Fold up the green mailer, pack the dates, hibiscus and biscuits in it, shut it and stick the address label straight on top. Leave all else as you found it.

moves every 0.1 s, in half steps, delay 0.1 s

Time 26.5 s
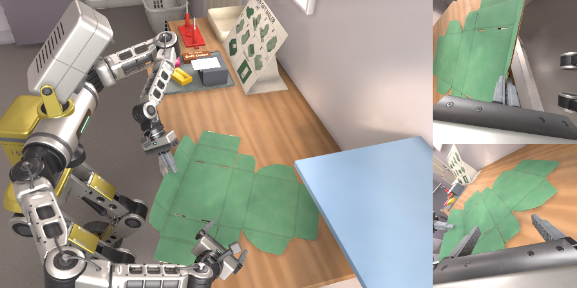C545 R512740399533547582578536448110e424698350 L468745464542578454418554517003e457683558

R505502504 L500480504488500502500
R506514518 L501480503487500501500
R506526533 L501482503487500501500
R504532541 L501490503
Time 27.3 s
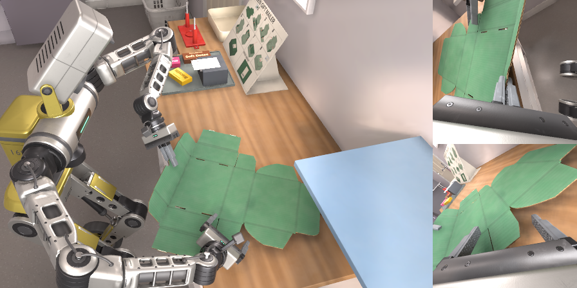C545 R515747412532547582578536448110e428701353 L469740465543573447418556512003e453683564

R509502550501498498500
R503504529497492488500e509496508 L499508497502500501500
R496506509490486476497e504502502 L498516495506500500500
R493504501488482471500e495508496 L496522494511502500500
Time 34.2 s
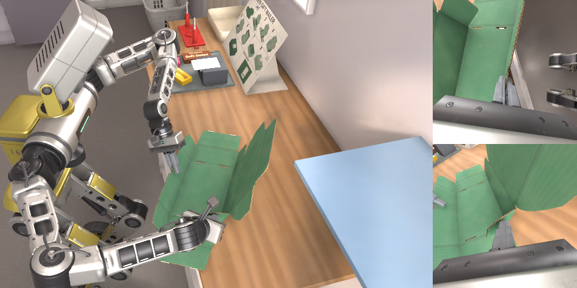C545 R503738417535565568589499454000e420691348 L471745463527587458410538520003e457680556

R511502546502520501500e523468518 L505498498504500517500
R521508544500520500500e531470524 L507498499504500517500
R525514539500520500500e534472527 L505500498504500517500
R518510523500514500500 L505500498504502517500
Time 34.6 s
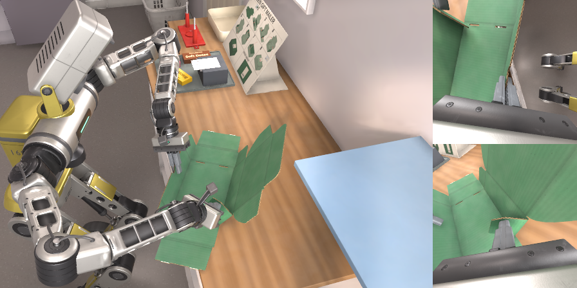C545 R506739427545564562581500441000e426684352 L472745463517590460406527520003e458679554

R506496507499504502500 L504500500504502517500
R488460497496492505500 L505500498504500517500
R473430493493484506500 L503500497502500516500
R442442484491482505500 L503500499
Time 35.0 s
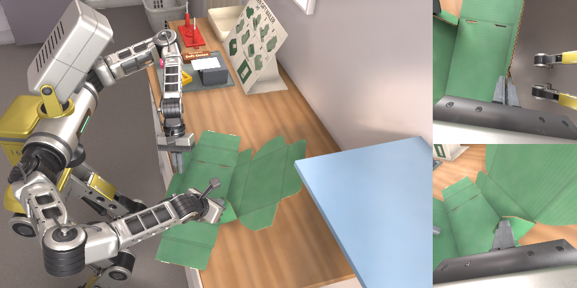C545 R507736428545566560580500440000e426682353 L473745462508592462403516521003e458680553

R416474478491484505500 L500500500500502504500
R402496474492486503500
R401506473494486504500
R399510472494484504500e424522468
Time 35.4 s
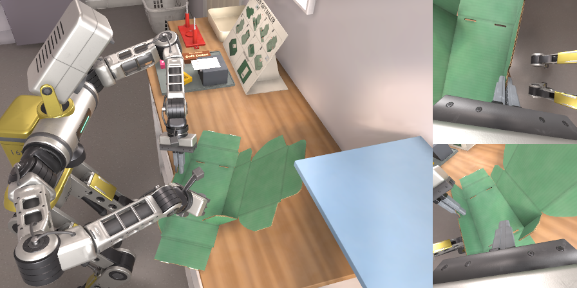C545 R488729423535571561587499451000e410683345 L473744462504593463403512521003e459681553

R400512475493484506500
R399516477493486506500
R405526477493488506500
R429554487494492504500
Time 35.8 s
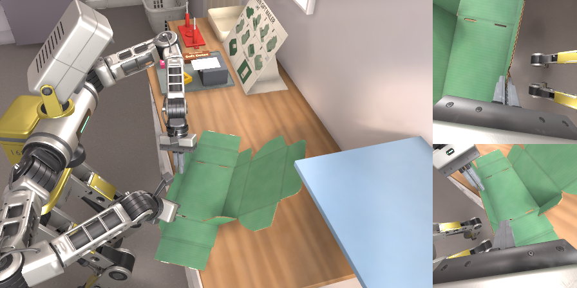C545 R467731418527575561592500460000e394691339 L473744463504593463403512521003e459681553

R460576498
R487556501
R504528495499498502500
R527512492
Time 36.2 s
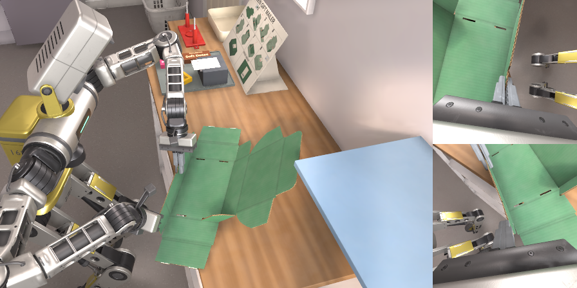C545 R459742417525576560593499462000e390694339 L473744462504593463403513522003e459680552

R545506491499496502500
R554506497499490502500
R556506506499484502500
R553506518497482501500
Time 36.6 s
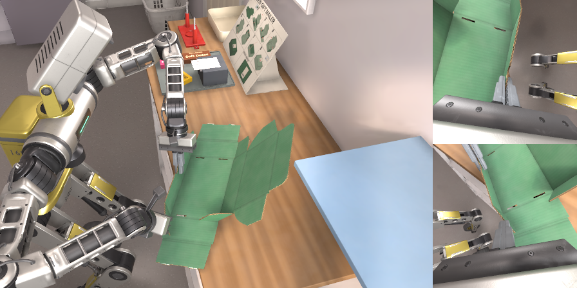C545 R468741416521576562595500468000e400690340 L473743462504593463403512521003e459681552

R550506530497482501500
R543508542499480502500
R536512554502480501500
R521518563502480501500
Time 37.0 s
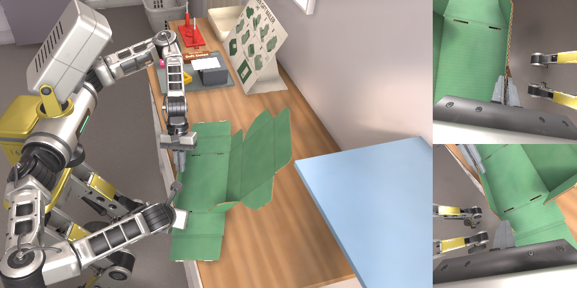C545 R477739420513577563598499481000e414686345 L473744464504593464403512519006e458681554

R502524566501480503500
R494526560500482504500
R484528552500482506500
R479530545498482506500
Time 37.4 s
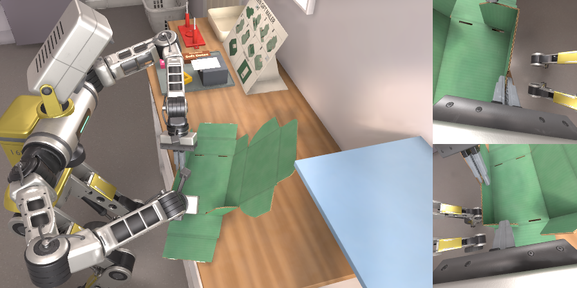C545 R479738431506576565600498494000e422685350 L474744464504593464403512519003e459681553

R475530539498484506500
R473528532498488506500
R476526525497490503500
R484524513
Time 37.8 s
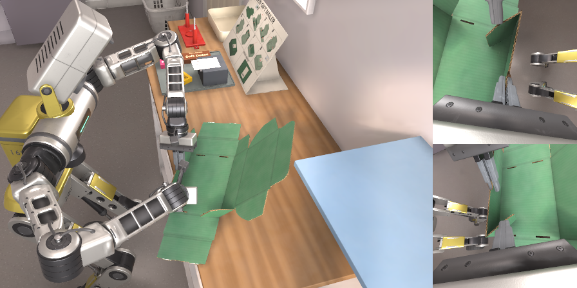C545 R476739437499576566600499503000e425685352 L473744463504593464403512521003e459681553

R496506505499500502500
R506462492502510501500e485482494
R511428474507520499500e464478483
R509438447514528497500e435498464
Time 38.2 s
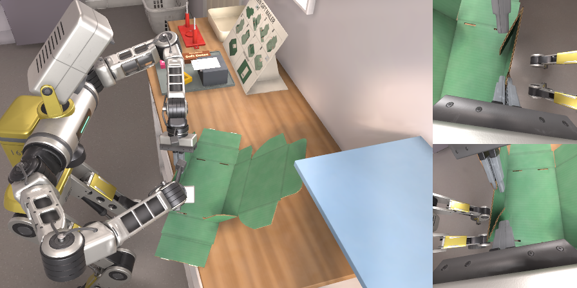C545 R474737437500576565600500500000e422683350 L473744462503592462403512522003e459681553

R505468422517532496500
R503490406517534496500
R502496403517534496500
R506502403517532496500
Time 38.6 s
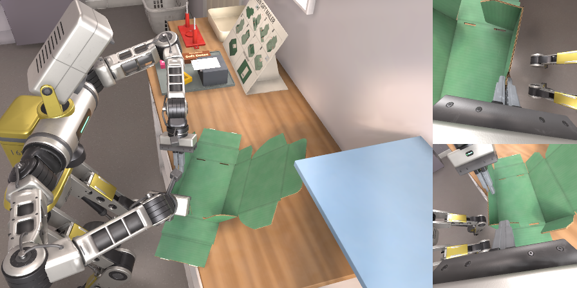C545 R475730420518567572597499476000e402690341 L473744462503593462403512522003e459681553

R513506403517530496500
R522510403517526496500
R529514406516524494510
R535518408514522493508
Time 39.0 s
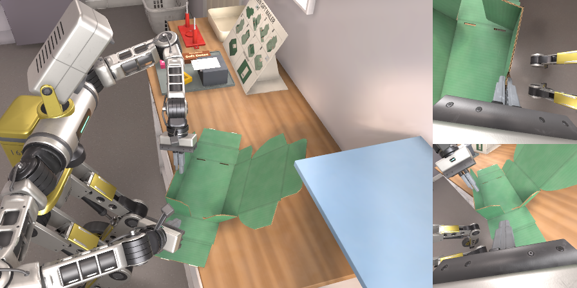C545 R479731399536557574590500456000e389696338 L473744462503593462403512522003e459681553

R537524412512518492540
R544534417509514495540
R546544422505512498540
R548548427503510497540
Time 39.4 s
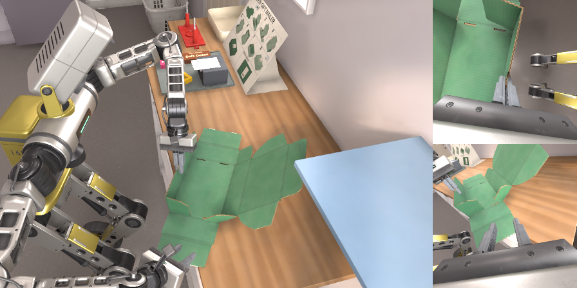C545 R486736383547549573584500446046e389697338 L473744462503593462403512522003e459681553

R543546434502508496534e547498507
R529528458e533496505
R511510485500502500500e510498502
Re498500499 L500502500
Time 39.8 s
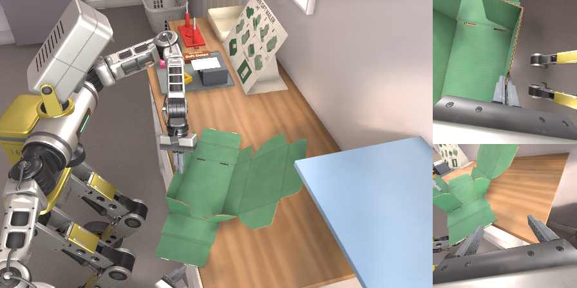C545 R495745369552547572581500442094e398697340 L473744462503593462403512522003e459681553

hold
R501502503 L500500500
R502512510 L501492503498500504500
R505524519500498500500 L503482503493500506500
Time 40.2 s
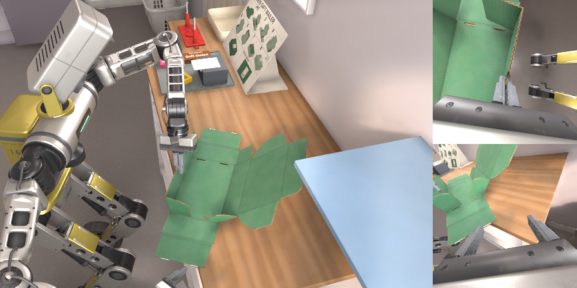C545 R495745370552547572581500441094e398697340 L473744462503592462403512522003e459681554

R505532524500496500500 L504480506490500509500
R505530528500494500500 L505480504490500509500
R510518552502490501500 L503488503493500506500
R517500572506486500497e541496511 L500496500e498506506
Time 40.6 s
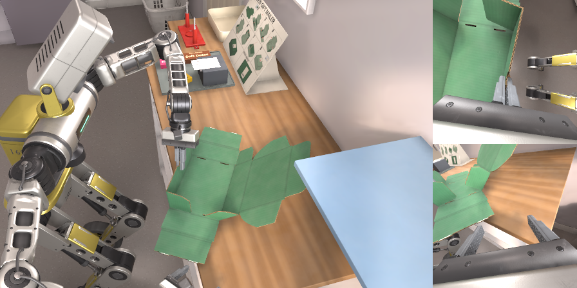C545 R496751376549547573583500444094e403699341 L474740463498590457403508521003e457682557

R518484566513486510500 L499506497501500503500e502502496
R517470548518488519504 L500512496505500504500e506498485
R516468539520488524500 L500514494507500505500
R515470541521488526504 L500514494507500505500
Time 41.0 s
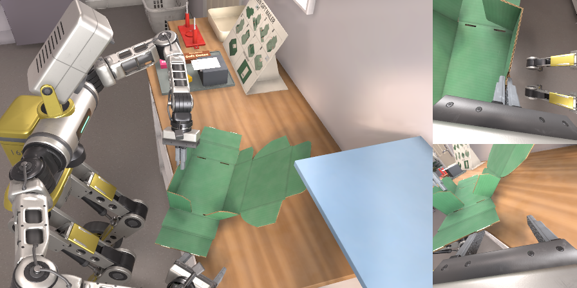C545 R499747388537543582588513453095e413697344 L474741463497591459402506521003e458682554

R516474544521488526500 L500516494507502505500
R516478544520488526504 L500516496507502505500
R518484549517486527500 L499510497506502502500
R519486553517486527503
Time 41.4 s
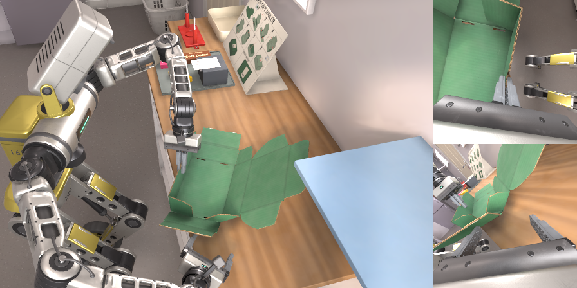C545 R502743396523536590587534464103e422697349 L474744462495593462402503521003e459682552

R518488560515484526500
R517492562513484525500
R518494564507484518500e557504555
R517496563502484510500
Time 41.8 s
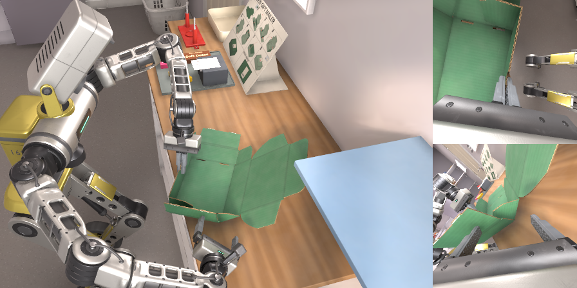C545 R506740410503528596581555481106e438700361 L474744462495593463402503521003e460682551

R517496563500484506500
R514498560498486504500
R497490542497490497500
R477478523498494488486
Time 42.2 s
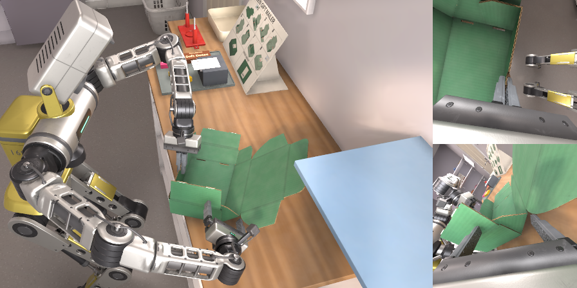C545 R509739423491528596581559491106e445701370 L474744462495593463402503521003e460682551

R464474513506500492500
R461480516509506499477
R469492517509514499500
R480500517503520493496 L501500498
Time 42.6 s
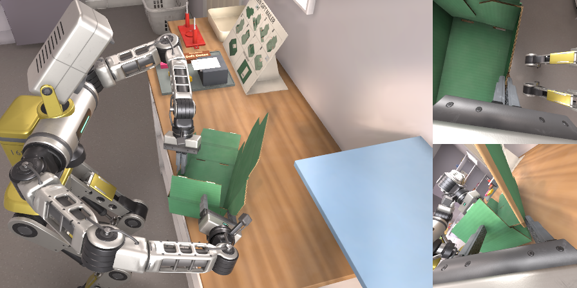C545 R502734426494524597583556491083e437697360 L474744462494593464402502522003e460683551

R488508519498524484500
R491512520494526478500
R494518519489526474500
R496518516486524472505e465494474 L504496495e501500498
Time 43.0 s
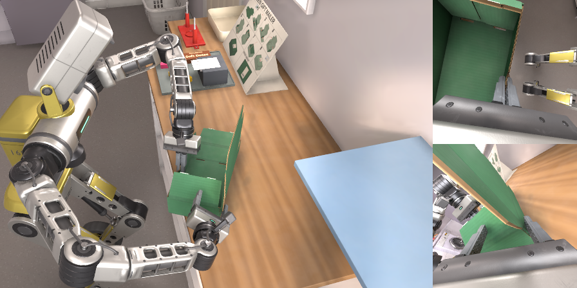C545 R500735429515525596586544475080e428696352 L474745463494593465402502522003e460683551

R500516504483524478500 L504496495e500498500
R508512492482524486512 L505496493498498499500
R511508485481526488500 L504498495500496500500
R511504483481528488503 L503500497500496500500
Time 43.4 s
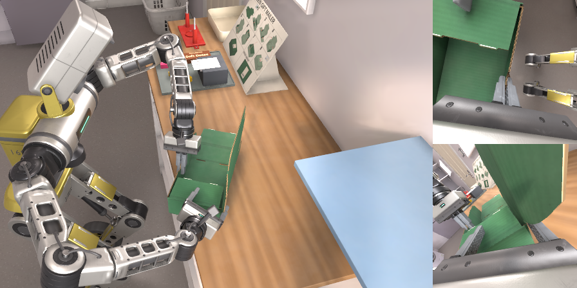C545 R500737430533531589586529458092e423695349 L474744462494593464402502521003e460682551

R509506484482528492500 L502500496500496500500
R507506483482528497500 L502500496500496500500
R504506484480528500500 L503500497502496501500
R502506486481528503500 L503500497502496501500
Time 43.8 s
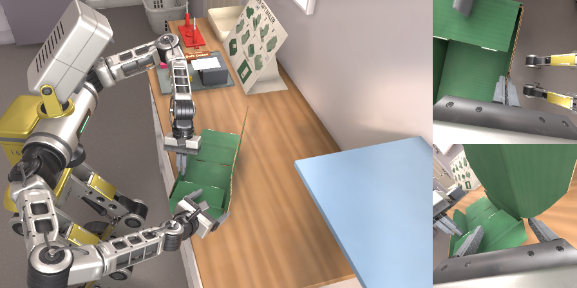C545 R502737427554540574575517436095e418686347 L475744461496593464402503519003e460682550

R500504489482528506500 L503500497500496500500
R500502489486528507503 L503500497500496500500
R501502492489524506500e506456518 L501500498500496500500
R499506493491518507500e502488505 L501500498
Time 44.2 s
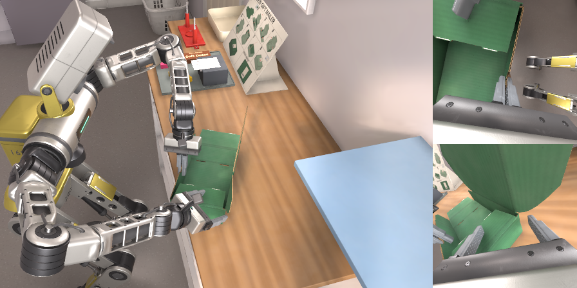C545 R502737425564549559562513422095e419675351 L475744460496593464402503517003e460682550

R495510496489516511500e503494503 L501500498502496501500
R494508500491514511493e507488509 L503500499
R494506500491518511500e510484513 L503500499502496501500
R494506498488524512494e515484517 L503500497500494500500
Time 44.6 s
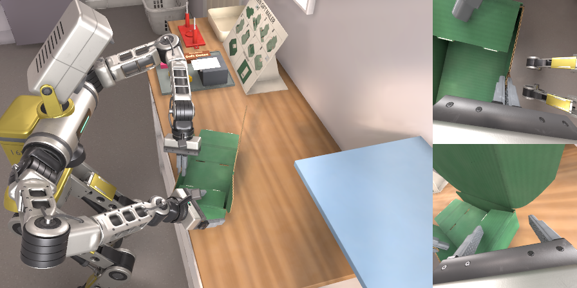C545 R501738424567556548551511415092e420672352 L475744460497593464401503516003e460682549

R494508500487526514500e520488519 L503500497
R494510500489526517495e524492521 L503500497500494500500
R493510501489526517500e527494522 L503498497
R495512502489526517494e532496527 L503500497502494501500
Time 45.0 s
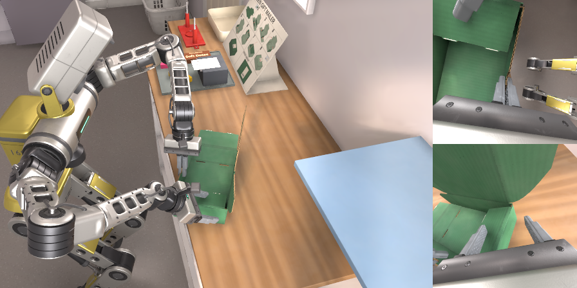C545 R500739423568568528531508405081e424669357 L476744459498593463401503513003e461681549

R497514503490526519500e534498527 L504500495
R499516502491526522495e536502528 L503500497500494500500
R498518504492524525500e537504531 L503498497
R498518506494524526495e537506531 L503500497499494502500
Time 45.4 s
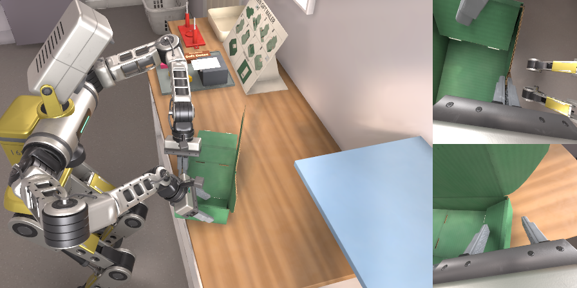C545 R499741424561578510511505401070e431669363 L476744458499593464401503511003e461681548

R500516506494524524500e535502535 L503500497
R500516506492522523500 L503500497500494500500
R500512504496514516500
hold
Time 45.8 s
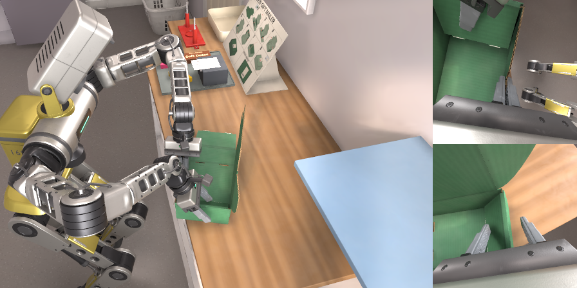C545 R498744425548588498494500400065e437668369 L477744457500593463400503508003e461681547

hold
R502502501500500500494
hold
hold
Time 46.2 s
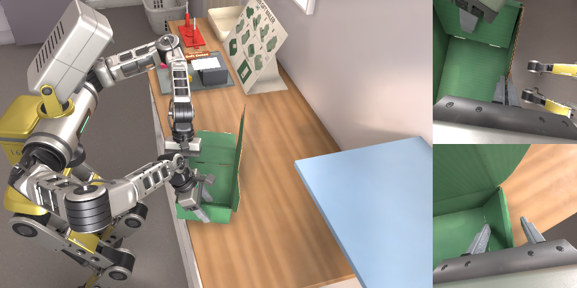C545 R498744425547588497493500400064e438668369 L477744457500593463400503508003e461681547

hold
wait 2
R501512498498502499500
R499522497498504499500
R499524497
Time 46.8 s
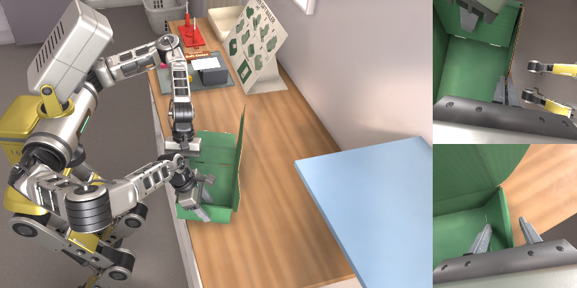C545 R498746425547588496493500400060e438669370 L477744457500593463400503508003e461681547

R501520498500502500475
R500514496
R499508491
hold
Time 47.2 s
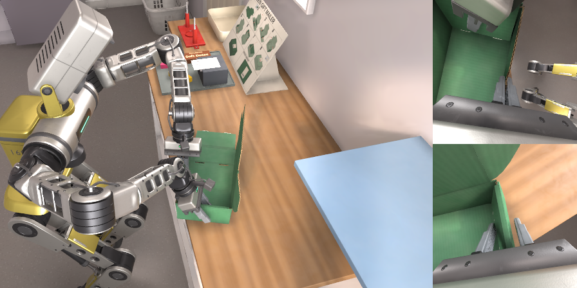C545 R498749425547588496491500400035e439671370 L477744457500593463400503508003e461681547

hold
hold
R500502494497500501471
hold
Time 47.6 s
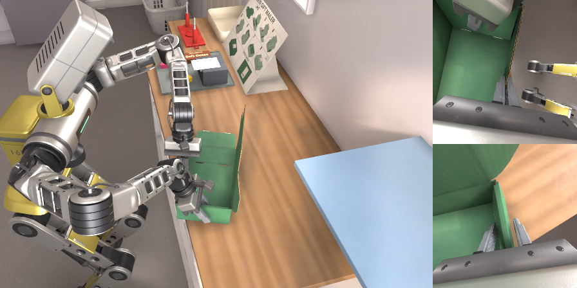C545 R498749425547588497492501400026e439671369 L477744457500593463400503508003e461681547

L500500504501498503500
R500504494 L500500504
hold
hold
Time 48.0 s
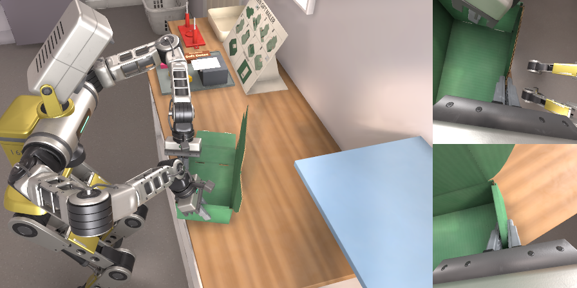C545 R498749423547588497491501400009e438671369 L477744458500593464400503508003e461681547

R500508500
R500514500
R500524500499500502497e508524497
R500534500499500502504e509534493
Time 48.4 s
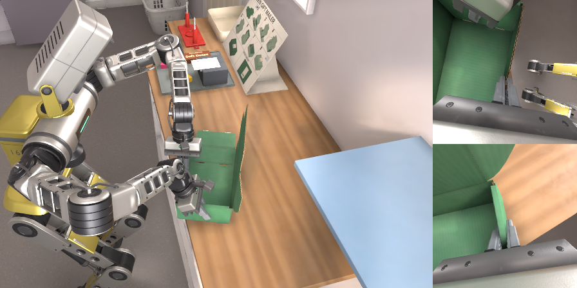C545 R498749424548588496491500400009e439672369 L477745458500593464400503508003e461681547

R500542500e512530498
R500546500e514526504
R500546500e512522503
hold
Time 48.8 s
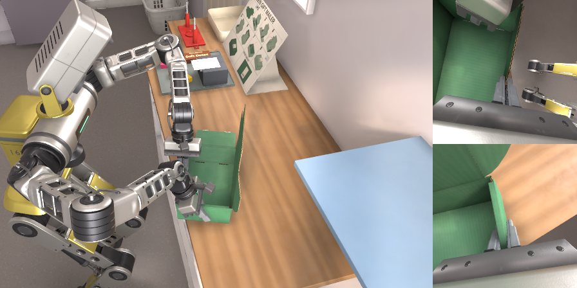C545 R498752424545589497492501400010e440675368 L476745458500593464400503508003e461681547

R503542499497500497510
R503540497498500495507
hold
hold
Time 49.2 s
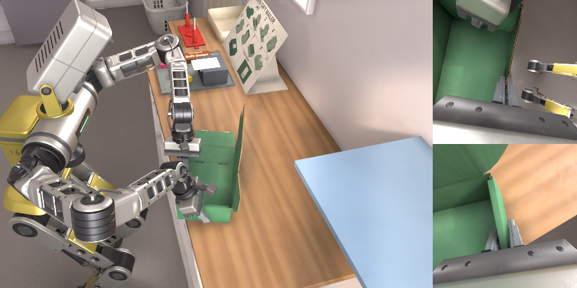C545 R497752424542591498493501400017e440675368 L476745458500593464400503507003e461681547

R507538494
R507544494
R507548494
R507548494
